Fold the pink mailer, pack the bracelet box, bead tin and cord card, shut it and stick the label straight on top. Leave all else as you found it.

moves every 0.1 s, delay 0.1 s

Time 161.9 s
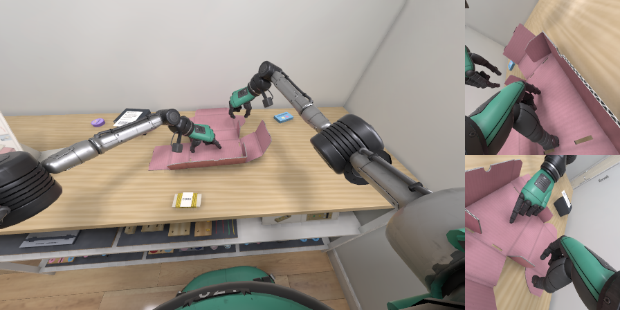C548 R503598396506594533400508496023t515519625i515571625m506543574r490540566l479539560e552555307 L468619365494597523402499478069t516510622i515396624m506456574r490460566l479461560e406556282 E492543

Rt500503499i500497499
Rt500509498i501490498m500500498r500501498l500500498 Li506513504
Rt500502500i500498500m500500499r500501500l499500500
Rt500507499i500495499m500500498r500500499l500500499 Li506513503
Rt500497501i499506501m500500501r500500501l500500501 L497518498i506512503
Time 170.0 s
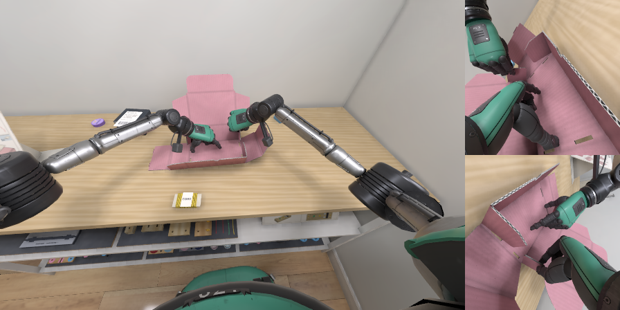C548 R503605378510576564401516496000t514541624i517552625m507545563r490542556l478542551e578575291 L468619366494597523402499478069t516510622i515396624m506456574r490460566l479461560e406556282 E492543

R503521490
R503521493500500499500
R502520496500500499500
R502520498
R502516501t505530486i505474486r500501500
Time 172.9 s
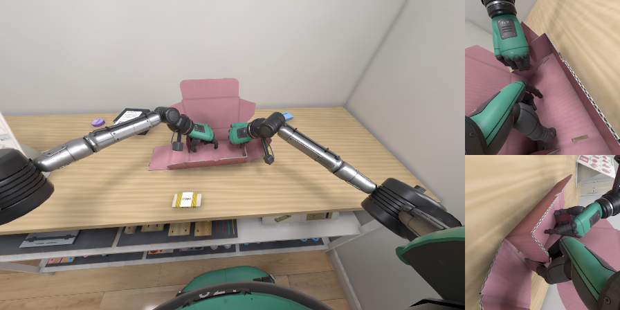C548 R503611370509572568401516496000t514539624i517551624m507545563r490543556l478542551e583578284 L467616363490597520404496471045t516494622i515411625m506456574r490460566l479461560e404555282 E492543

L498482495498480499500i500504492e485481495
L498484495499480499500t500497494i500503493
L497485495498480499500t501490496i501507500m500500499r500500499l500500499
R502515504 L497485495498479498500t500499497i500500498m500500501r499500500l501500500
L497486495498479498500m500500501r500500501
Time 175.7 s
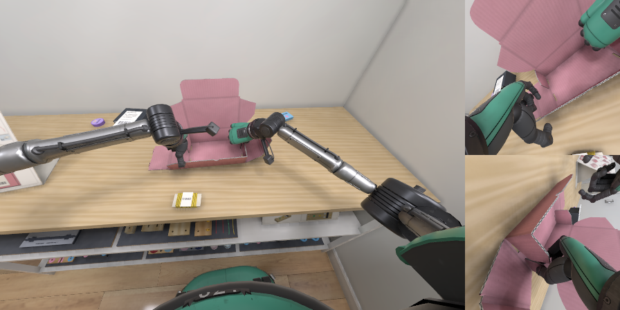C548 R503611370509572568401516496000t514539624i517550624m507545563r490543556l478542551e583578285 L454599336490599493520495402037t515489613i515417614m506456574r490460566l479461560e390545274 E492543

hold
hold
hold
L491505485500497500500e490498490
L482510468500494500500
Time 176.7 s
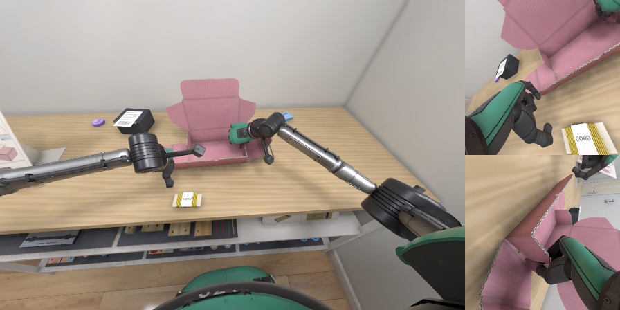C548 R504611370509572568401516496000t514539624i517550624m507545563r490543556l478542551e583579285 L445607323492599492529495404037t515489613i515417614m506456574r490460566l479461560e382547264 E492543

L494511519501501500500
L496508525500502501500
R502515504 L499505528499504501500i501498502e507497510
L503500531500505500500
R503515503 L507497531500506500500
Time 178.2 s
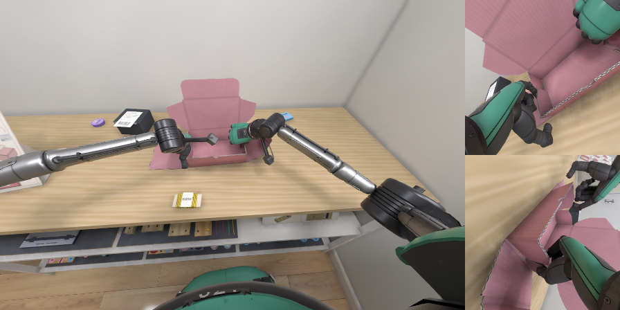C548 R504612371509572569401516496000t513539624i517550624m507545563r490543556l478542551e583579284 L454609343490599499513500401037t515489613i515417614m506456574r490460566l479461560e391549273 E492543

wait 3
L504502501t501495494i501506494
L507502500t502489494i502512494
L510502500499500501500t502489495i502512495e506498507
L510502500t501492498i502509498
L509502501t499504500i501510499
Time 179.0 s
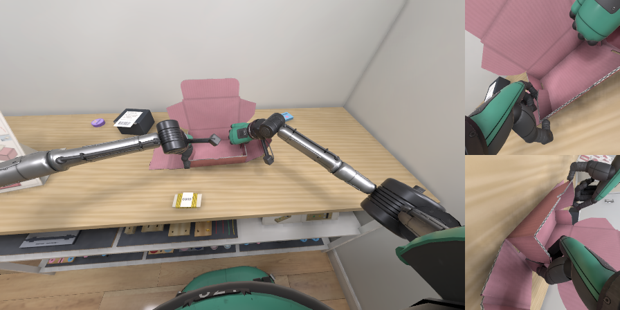C548 R504612371509572569401516496000t513539624i517550624m507545563r490543556l478542551e583579284 L456609342490599499513500401024t516481608i516426608m506456574r490460566l479461560e392549275 E492543

L507501500t499503499i500502499
L507501500t500499499i500501499m500500499r500500499l500500499
L507501499t501493498i501502498m500500497r500500497l500500497
L507502499t501496499i501502499
L506502499t501497499i501504499m500500497r500500497
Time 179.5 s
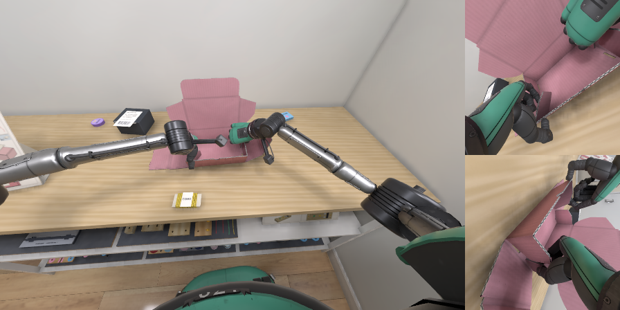C548 R504612371509572569401516496000t512539624i517550624m507545563r490543556l478542551e583578284 L460609342489599498513500401020t516479607i517432607m506456573r490460565l479461559e394549276 E492543

L505502499t500498500m500500497r500500497l500500498
L505503499t500497500i500503500m500500497l500500498
L505503499t500497500i500503500m500500497r500500497l500499498
L504503499t501497499i500503500m500500497r500500497l501499498
L503502500t501497499i501504499m500500497l500499498
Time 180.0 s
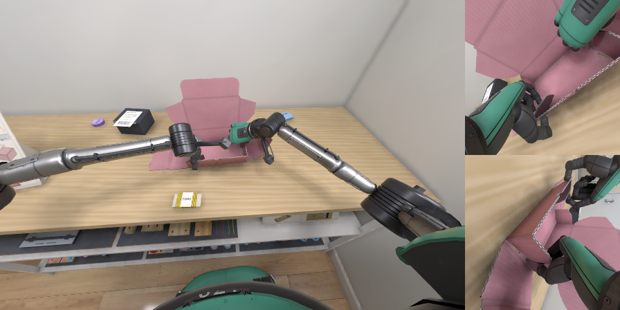C548 R504612371509572569401516496000t512539624i517550624m507545563r490543556l478542551e583578284 L462610340489599498513500401014t516475606i518436607m506456568r490460561l479460555e396550277 E492543

L502502500t501496499r500499498l500499498
L502503501i500503500m500499498
L502503502t500498500
Lt500498500i500503500m500499500r499499499
Lt500498500
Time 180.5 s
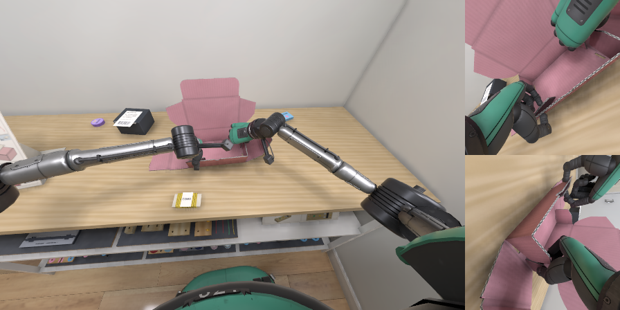C548 R504612371509572569401516496000t512539624i517550624m507545563r490543556l478542551e583578284 L463611340489599498513500401008t517471605i518440607m506456564r490459558l478459552e396550278 E492543

Lt500498500i500503500m500500501r500499500
Lt500498500
Lt500498500i500503500
Lt500497499i500503499
Li500503499
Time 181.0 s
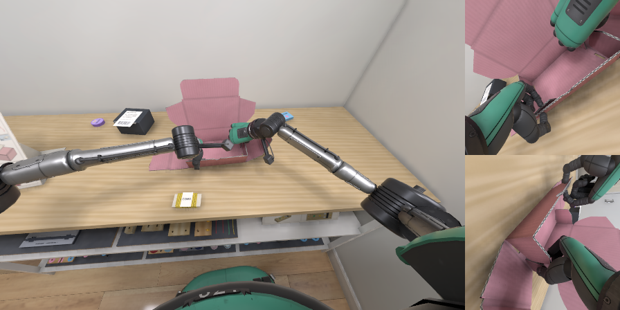C548 R504612371509572569401516496000t512539624i517550624m507545563r490543556l478542551e583578284 L464611340489599498513500401005t517468606i518442607m506455565r490458558l478459552e396551278 E492543

Li500503499
Lt500499500i500502499
Lt500501500i500500499
L500500501t500502500i500499500
L501500502t500503501i500498500
L500498502500501499500t500503501i500497500
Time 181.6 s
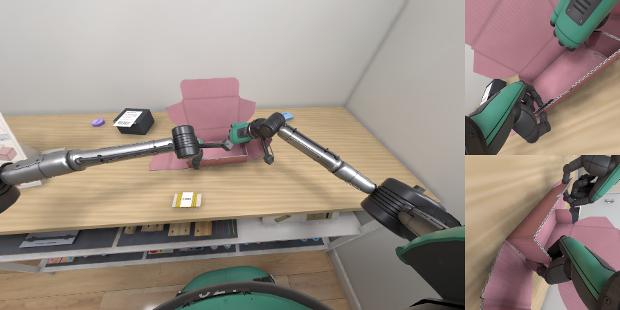C548 R504612371509572569401516496000t512539624i517550624m507545563r490543556l478542551e583578284 L463610339489599498513500401005t517468606i518442607m506455565r490458558l478459552e396550278 E492543

L499494503500502498500t500503501i500497500
L497487503500504497500t499509500i498489500m500501503r500500502l500501502
L495480504500507495500t499509500i498488500m500501505l500502503
L493477505501511493500t499508499i498489499m500501507r500503504l500501502
L491479506502513493500t500500499i499498500r500503504l500500502e479487483
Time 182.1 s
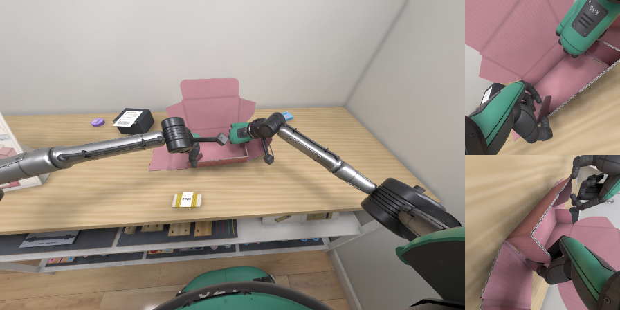C548 R504612371509572569401516496000t512539624i517550624m507545563r490543556l478542551e583578284 L462604340494600500506500400021t516479607i517429607m506456569r490458560l478460555e393549276 E492543

L491484506503515495500t500497500i500502501m500500504l500500502
L491490508504517496500i500503501r500500502
R502515501 L491496509505519497500r500500502l500500502
L489498510505519498500
L490499509506519498500r500499502l501500502
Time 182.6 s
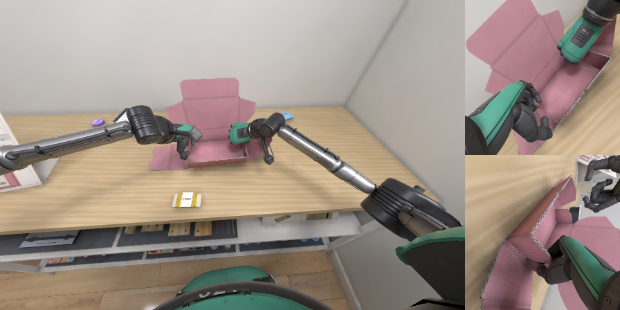C548 R504612371509572569401516496000t512539624i517550624m507545563r490543556l478542551e583579284 L458598344503600507477507403019t516477607i517430608m506457574r490461564l478460557e384545267 E492543

L490498509506519498500l501501502
L490499509506519498500
L489498510505519498500
L490499510505519498500
L490498510506519498500
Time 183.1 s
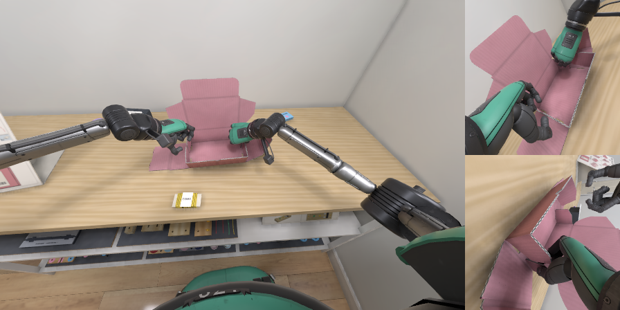C548 R504612371509572569401516496000t512539624i517550624m507545563r490543556l478542551e583579284 L453597348509599514447517417018t516477607i517430608m506457574r490460566l479461559e379543261 E492543

L490498510506519498500
L489498510506519499500
L490499510506519499500e501505500
L491499510506519498500e503508502
L491498510506519498500
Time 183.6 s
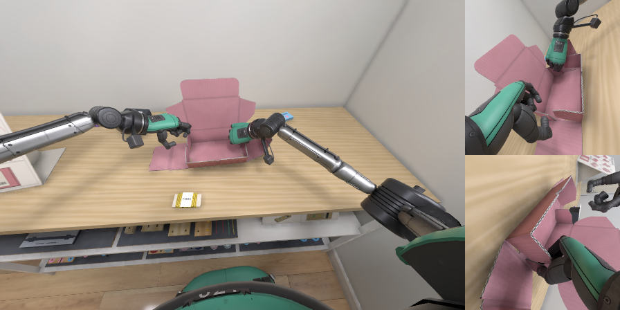C548 R504612371509572569401516496000t512539624i517550624m507545563r490543556l478542551e583579284 L449595352517596520425526440018t516477607i517430608m506457574r490460566l479461559e378544259 E492543

L491498509506520498500
L490498509506520498500
L490499509506520498500
L493499508505515499500
hold
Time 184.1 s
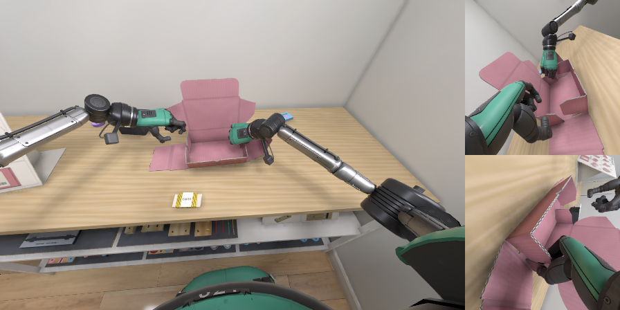C548 R504612371509572569401516496000t512539624i517550624m507545563r490543556l478542551e583579284 L444594356528593522411534471018t516477607i517430608m506457574r490460566l479461559e382551262 E492543

L499501503501502500500
hold
L500501502
Lt501500500
Lt513493502i500493503m500500506r500500501
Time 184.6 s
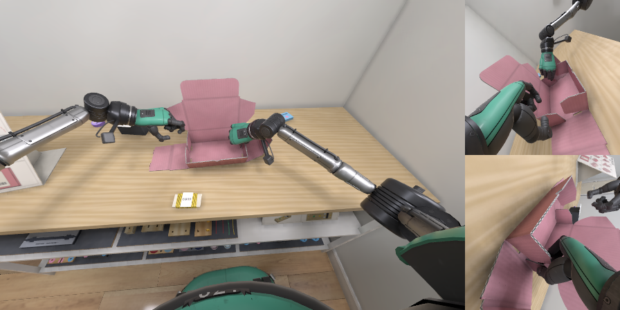C548 R504612371509572569401516496000t512538624i517550624m507545563r490543556l478542551e583579284 L444594356529593523410535475018t516477607i517430608m506457574r490460566l479461559e383552264 E492543

L500501502499500500500t536476500i500469509m498490531r499500517l500501504
Lt547457490i504445501m497447551r496473549l496493529
Lt537444475i507443490m498403529r492421546l488458544
Lt508442466i508459481m500402495r493402516l477425525
Lt492458472i507484489r496426487l483425497
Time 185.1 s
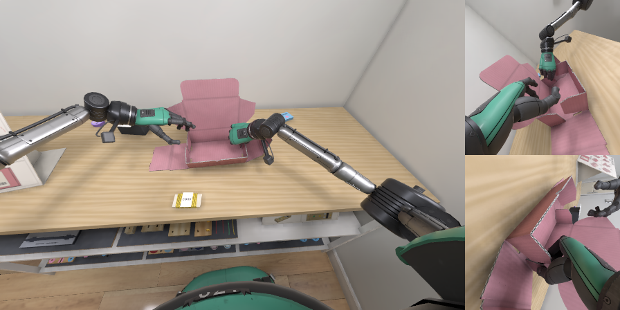C548 R504612371509572569401516496000t512539624i517550624m507545563r490543556l478542551e583579284 L444594356529593522410534475036t569428594i521370608m503385625r485412622l469442600e383552264 E492543

Lt488478485i504492492l495458485
Lt493493497m500494494r500490491l501488491
L500504501500500499500t495498501m500498498r500493494l501495494
L502515496497501494500r500495495l501495495
L504529489495502488500
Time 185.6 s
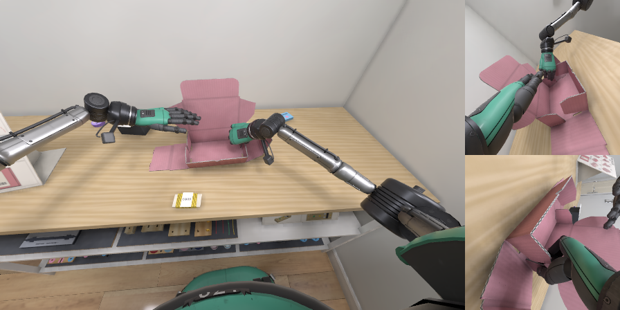C548 R504612371509572569401516496000t512539624i517550624m507545563r490543556l478542551e583579284 L444594356530593523410535475030t557396574i526357597m504347602r482356599l460380587e383552264 E492543

L506537485493502484500r500498498e504525492
L506538484493501483500r500498497e505525493
L505536487494501485500e509526494
L504534489495501488500e512529495
L503529494497501492500
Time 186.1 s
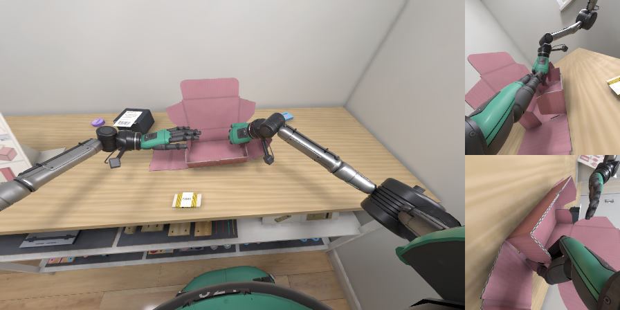C548 R504612371509572569401516496000t512539624i517550624m507545563r490543556l478542551e583579284 L447611348553584512421555473029t556396574i526357597m504347602r483357600l460377585e385563260 E492543

L502526498498501495500
L501519504e513513504
L500514507e513511505
L499509510
L499506512
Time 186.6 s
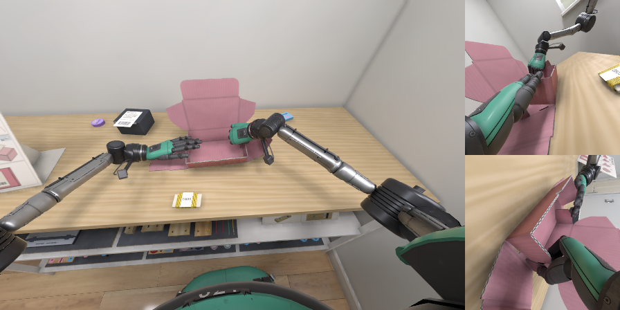C548 R504612371509572569401516496000t512539624i517550624m507545563r490543556l478542551e583579284 L448620347559580510424559472029t556396574i526357597m504347602r483358601l460377585e392572261 E492543

L499506513
L500506512t500501501
R502515501 L500506509t500501502
Lt500501503
hold
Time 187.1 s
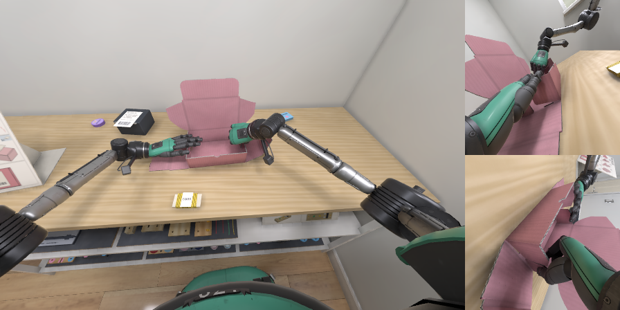C548 R504612371509572569401516496000t512539624i517550624m507545563r490543556l478542551e583579284 L448622352559580510425559472028t556395572i526357597m504347602r483358601l460377585e397573266 E492543

Lt500502503
hold
L500505501t501502504
L500507501
L500509501t501503504
L500509501
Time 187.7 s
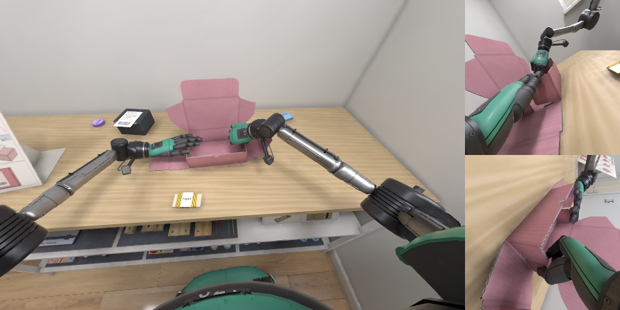C548 R504612371509572569401516496000t512539624i517550624m507545563r490543556l478542551e583579284 L448622352559580510425559472028t554395573i526357597m504347602r483358601l460377585e397573266 E492543

L500509501
Lt503504505
Lt504505505
Lt505505506
Ll499501501
R500502502499500500500t505524490i504480490
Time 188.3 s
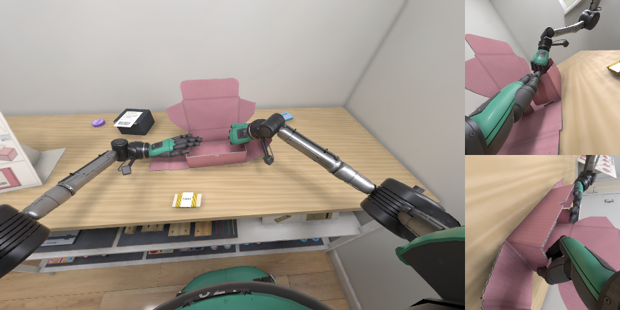C548 R504612371509572569401516496000t512539624i517550624m507545563r490543556l478542551e583579285 L448622352560579510425560472028t553395573i526357597m504347602r483358601l460377584e398573267 E492543

R501504502499500499500t501508497i501493497 L500510501t505505505
R501507501498500499500t500499500i500501500 Ll500501501
R501506501498500498500t499499500 Lt505506506
R501503501t500499500i500502500 Lt506506506l499502502
R500499502t501499500i500502500 Lt507507506
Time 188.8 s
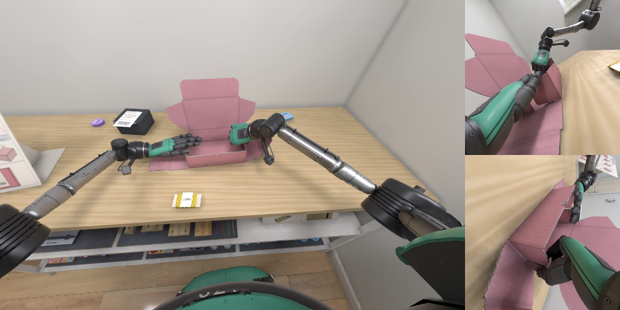C548 R504613370510573568402517496000t511536624i517552625m507545563r490543556l478542551e583579284 L448622352560579510425560472028t553395573i526357597m504347602r483358601l461377584e398573266 E492543

Rt501495500i499506500m500500502r500499501l500499501 L500510498t507507506l499502503
R500500501t502492500i498511500m500498504r500500503
Rt502494500m500499507r500499504l500499504 Lt505506506
Rt502497500m500500504r500497505l500499503 Lt505506506
Rm500500502r500498506l501499506
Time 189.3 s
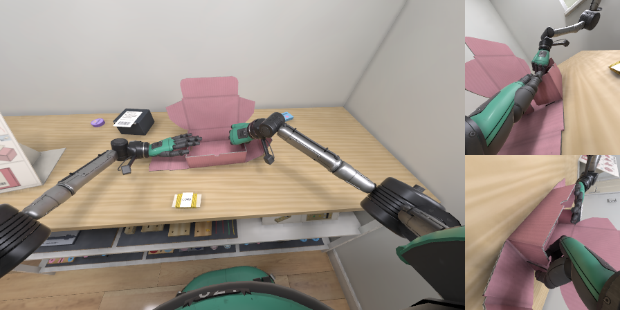C548 R504612370510573568402518496008t513529624i515562625m507543567r490543559l478541552e583578284 L448622352560579510425560472030t556396574i526357597m504347602r483358601l459376584e398573266 E492543

Rt501500500i500501501m500500502
Rr500501503l500500503 L501511498l501503504
Rm500500502r500500502l500500502
R499500500m500500502 Lt505506506
Rm500500502 L500511498l500505505
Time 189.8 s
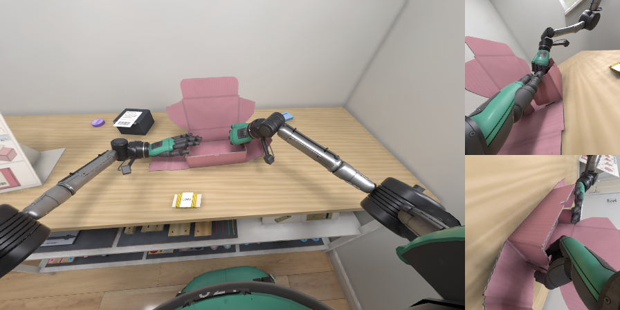C548 R504612370510573568402518496010t514529624i515565626m507543571r490541565l478540558e583578284 L448621352560579510425560472030t556396574i526357597m504347602r483358601l460376584e398573266 E492543

Rm499500502 Ll500506505
R500500501m499500502 L500510498l499505504
Ll499501501
Ll499502501
Ll500502502
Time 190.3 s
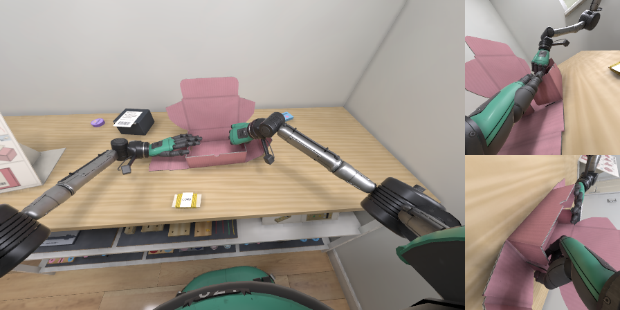C548 R504612370510573567402518496010t515529624i515565626m506543573r490540566l478539559e583578284 L448621352560579510425560472030t556397574i526357597m504347602r483358601l460379587e398573266 E492543

Lt505506505l500502502
hold
R500494499497500501500t501495500i500505499
R502482497492500503500t501489500i500510499 Lt503505506
R504471496488500505500t500488500i499512500 Lt503505506
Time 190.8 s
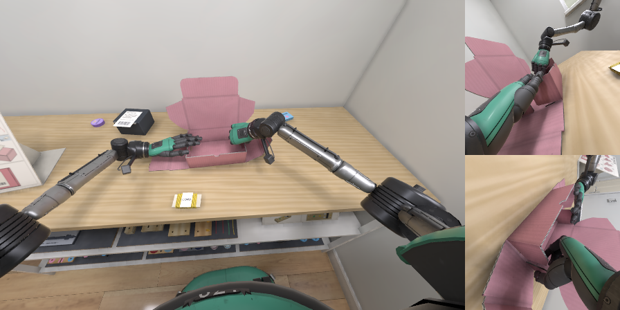C548 R504612370510574567402517496011t515528624i515566626m506543574r490540566l478539559e583578284 L448621352560579509425560472031t557397574i526357597m504347602r483357601l460378586e398573266 E492543

R506467496486500506500 Lt502504506
R508470496486500506500i500504500 Lt500504506
R511474496485499507500 Ll501501502
R515478497485498509500 Lt499503505
R518480498485498511500 Lt502504505l501501502
